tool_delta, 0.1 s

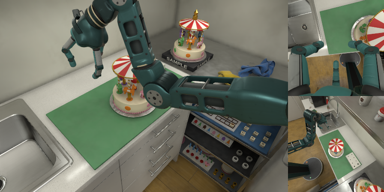R -168 328 516, -22 97 13, 97 21 12, 75, tips 0 -46 153, 40 23 152, -40 23 153. Base. Camera 654, 2 66 75, 100 -2 0

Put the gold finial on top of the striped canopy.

R491495508500500499501t500500500i500501500m500500500 B500500500
